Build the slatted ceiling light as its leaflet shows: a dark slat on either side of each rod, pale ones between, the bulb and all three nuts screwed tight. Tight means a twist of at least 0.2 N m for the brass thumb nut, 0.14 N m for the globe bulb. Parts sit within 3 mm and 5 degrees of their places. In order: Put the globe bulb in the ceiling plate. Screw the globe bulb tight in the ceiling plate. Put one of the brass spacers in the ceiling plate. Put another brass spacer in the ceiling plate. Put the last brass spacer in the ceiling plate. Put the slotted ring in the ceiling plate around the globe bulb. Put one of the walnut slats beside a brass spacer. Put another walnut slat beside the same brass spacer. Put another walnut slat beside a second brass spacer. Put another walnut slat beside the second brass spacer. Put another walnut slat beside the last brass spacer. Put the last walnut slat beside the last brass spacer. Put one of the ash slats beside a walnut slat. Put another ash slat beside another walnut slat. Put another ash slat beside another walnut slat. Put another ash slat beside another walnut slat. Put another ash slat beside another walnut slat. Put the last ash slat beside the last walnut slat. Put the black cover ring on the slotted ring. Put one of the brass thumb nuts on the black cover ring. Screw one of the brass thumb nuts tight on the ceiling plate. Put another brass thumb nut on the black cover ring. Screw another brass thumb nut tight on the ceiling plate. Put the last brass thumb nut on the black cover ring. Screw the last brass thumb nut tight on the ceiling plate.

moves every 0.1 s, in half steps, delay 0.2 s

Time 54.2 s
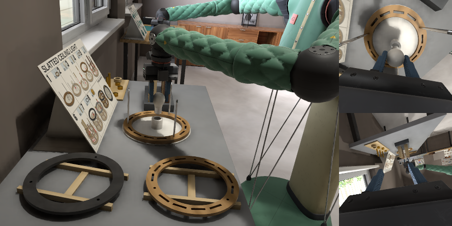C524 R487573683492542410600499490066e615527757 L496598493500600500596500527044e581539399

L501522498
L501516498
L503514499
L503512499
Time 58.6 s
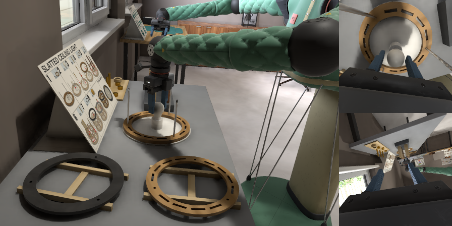C524 R487573683492542410600499490066e615526757 L495607493500600500563499578055e577525400

L503498499499390502500
L503498499500386500500e494512506
L503498499500384500500
L501496498500388500500
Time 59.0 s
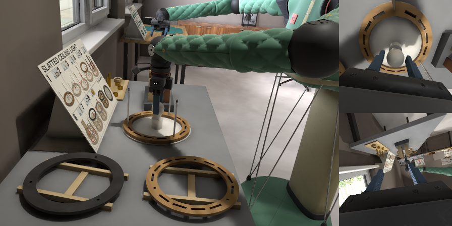C524 R487573683492542410600499490066e615526757 L496607493500600500506500600055e577526399

L503498499500386500500
L503498499500384500500e493514508
L503498499500386500500
L503498499500386500500
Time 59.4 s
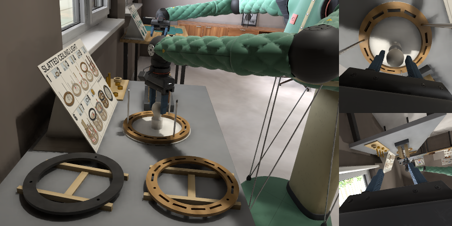C524 R487573683492542410600499490066e615527757 L495607493500600500431500572055e578528399

L503498499500386500500e493514508
L501498498500386500500
L503498499500388500500
L503500499500386500500e492518510
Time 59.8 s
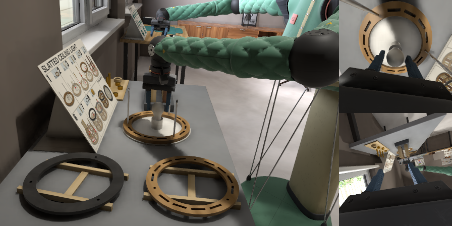C524 R487573683492542410600499490066e615527757 L495607493500600500400500498055e578531399

L501496498500386500500
L501496498500388500500e493512508
L503498497500388500500
L503498499500386500500
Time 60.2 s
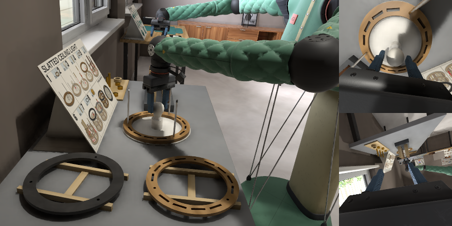C524 R487573683492542410600499490066e615527757 L495607493500600500434500425055e579533399

L503498499500386500500e492516510
L503498499500386500500
L503498499500386500500
L503500499500386500500e495518509
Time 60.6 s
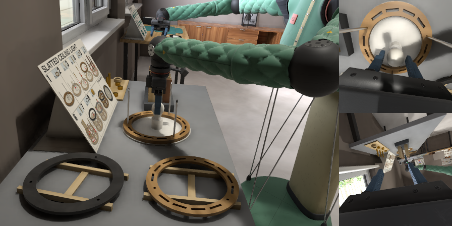C524 R487573683492542410600499490066e615527757 L495607493500600500509500400055e579536400

L501496498500388500500
L503498499500388500500
L503500499500384500500e495518509
L501498498499384502500
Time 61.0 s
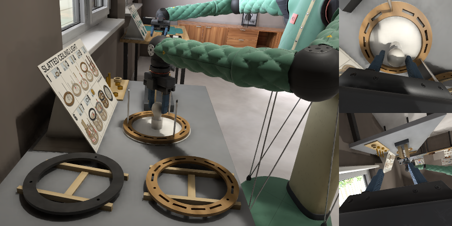C524 R487573683492542410600499490066e615526757 L495607493500600500579500439055e580538400

L503496499498386499500
L504498499500394500500e495518509
L501496498500432500500
L501498496500472500500
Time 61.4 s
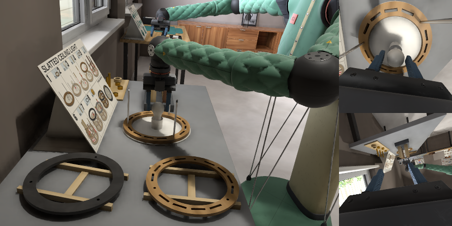C524 R487573683492542410600499490066e615526757 L496607494501600500599499516055e581542400

L503498499
L503498499499500502483
hold
hold
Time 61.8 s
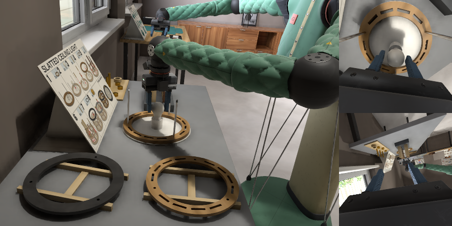C524 R487573683492542410600499490066e615527757 L496607493500600500593500536055e581543400

hold
L501498498500508500500
L501498498500546500500
L501498498500588500500
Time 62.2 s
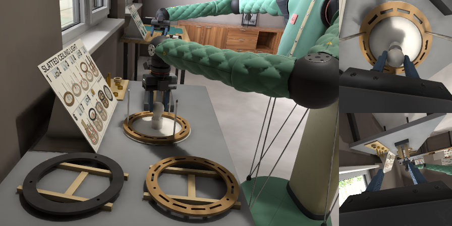C524 R487573683492542410600499490066e615527757 L496607493500600500593500536043e581543400

L501498498501610498500e487488506
L501498498501614498500
L501498498501614498500e487486506
L501498498500616500500
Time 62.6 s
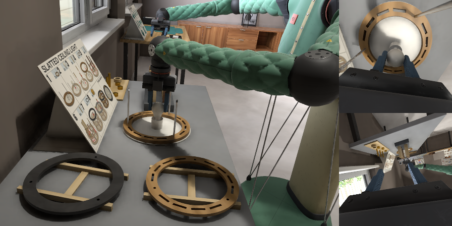C524 R487573683492542410600499490066e615527757 L496607493500600500597500476043e580541400

L501498498500616500500e487486506
L501498498500616500500
L501498498500614500500
L501498498500616500500e487486506
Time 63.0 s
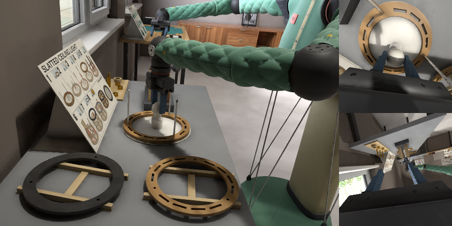C524 R487573683492542410600499490066e615527757 L496607493500600500548500412043e580538400

L501498498500616500500
L501498498500614500500
L501498498500616500500e489492507
L501498498500616500500
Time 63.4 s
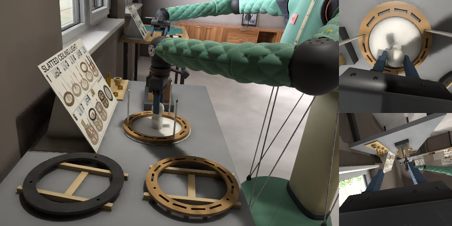C524 R487573683492542410600499490066e615527757 L496607493500600500469500405043e579535400

L500498500502614501500e486486508
L500498500502616501500
L500498500500614500500
L501498498500614500500
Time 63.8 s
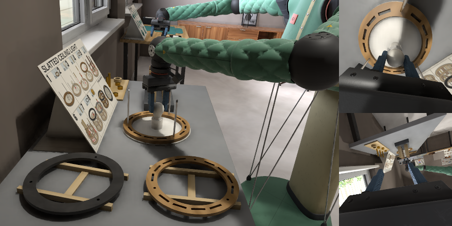C524 R487573683492542410600499490066e615527757 L496608493500600500409500459043e578532399

L500498500500616500500e486492510
L503498499501614498500
L503498499501614498500e486486508
L503498499500614500500
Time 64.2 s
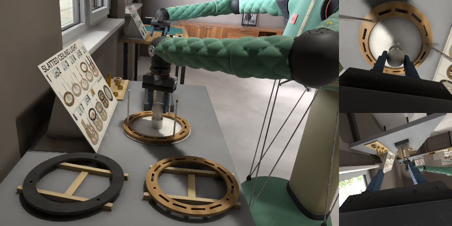C524 R487573683492542410600499490066e615527757 L496608493500600500408500539043e578530399

L503498499500614500500
L503498499500614500500e485496512
L503498499500612500500
L503498499500614500500e486490510
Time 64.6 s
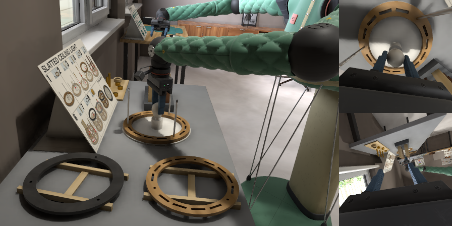C524 R487573683492542410600499490066e615527757 L496608493500600500466500594043e577528399

L503498499500614500500
L503498499500606500500
L501498498500568500500
L501498498500528500500
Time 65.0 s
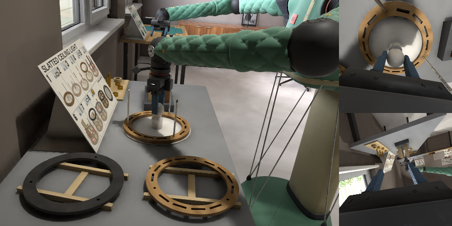C524 R487573683492542410600499490066e615527757 L496608493500600500545500589043e577525400

hold
hold
L501498498500498500512
hold
hold
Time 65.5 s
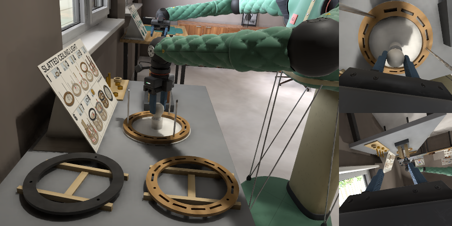C524 R487573683492542410600499490066e615527757 L496608493500600500563500578043e576525400

hold
L503498499500494500500
L503496499500456500500e491502507
L503496499500412500500
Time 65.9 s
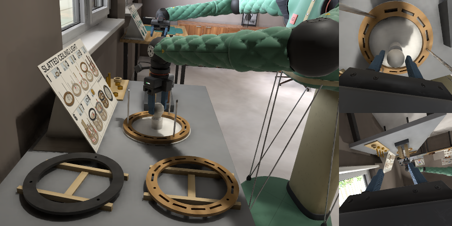C524 R487573683492542410600499490066e615527757 L495608493500600500562500578055e576525400

L503498499500390500500
L503500497499386502500e496514505
L503498497499384502500
L503496499500386500500
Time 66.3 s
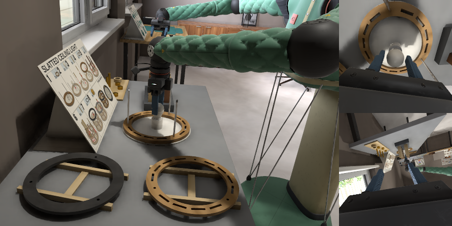C524 R487573683492542410600499490066e615527757 L495608493501600500517500599055e577526400

L503498499500386500500e493514508
L501498498500388500500
L503498499500388500500
L503500499500386500500e493514508
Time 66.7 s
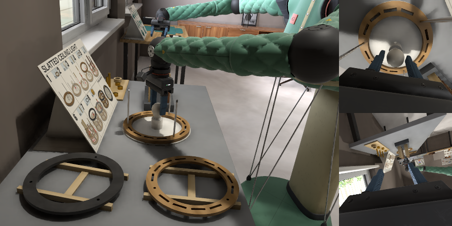C524 R487573683492542410600499490066e615526757 L496608493500600500438500578055e577528400

L503498499499386502500
L501496498499386502500
L503498499500386500500e493516508
L503498499500384500500
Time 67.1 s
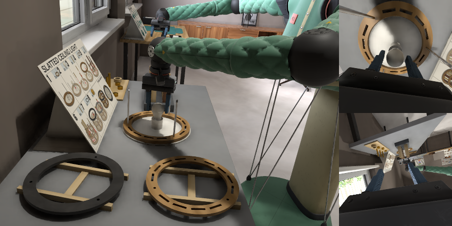C524 R487573683492542410600499490066e615526757 L495608493500600500400500509055e578530399

L503496499500384500500
L503498499500386500500e495516507
L503500499500386500500
L501498498500386500500
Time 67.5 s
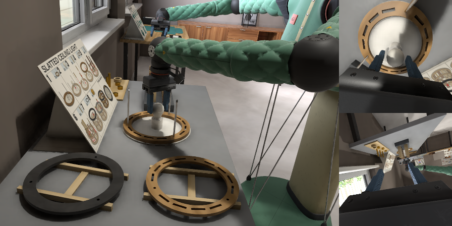C524 R487573683492542410600499490066e615527757 L496608493500600500426500433055e579533399

L501498498500386500500e492516510
L503498499500388500500
L503496499500386500500
L503498499500386500500e495516507
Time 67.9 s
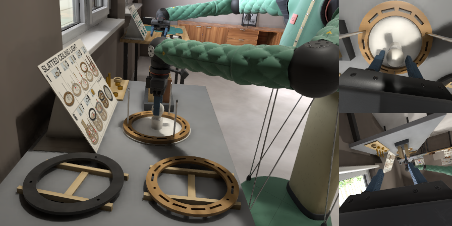C524 R487573683492542410600499490066e615527757 L495608493500600500499500400055e579536400

L501498498499386502500
L503498499499388502500
L503498499500386500500e497520508
L503498499500386500500
